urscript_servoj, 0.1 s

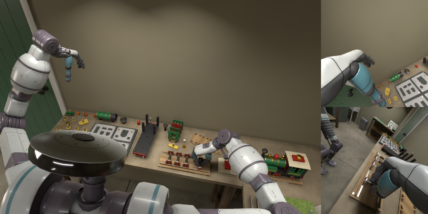R joints 72 71 -52 104 109 -71 -67, 603 -357 36, 1 0 -100, 2 100 0, 9, tips 21 42 153, 34 72 154, 9 72 154. L joints 105 52 -30 99 64 -109 27, 728 394 476, 0 0 -100, -100 0 0, 119, tips 22 14 152, 33 -129 154, 9 -130 154. Torso joints 441. Base. Camera -211 -284 1115, 75 15 -64, 21 -98 1
servoj([1.2564, 1.2346, -0.8994, 1.8156, 1.9030, -1.2446, -1.1621]) # right
rq_move(235) # right
set_thumb([0.021, 0.042, 0.153]) # right
set_index([0.034, 0.072, 0.154]) # right
set_middle([0.009, 0.072, 0.154]) # right
servoj([1.8280, 0.9113, -0.5278, 1.7275, 1.1132, -1.9045, 0.4730]) # left
rq_move(0) # left
set_thumb([0.022, 0.014, 0.152]) # left
set_index([0.033, -0.129, 0.154]) # left
set_middle([0.009, -0.130, 0.154]) # left
set_torso([0.441])
set_base([0.000, 0.000, 0.0000])

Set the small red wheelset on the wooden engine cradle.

rq_move(255) # right
set_thumb([0.022, 0.048, 0.151]) # right
set_index([0.033, 0.069, 0.153]) # right
set_middle([0.009, 0.070, 0.153]) # right
set_index([0.033, -0.130, 0.154]) # left
set_base([0.000, 0.000, 0.0002])
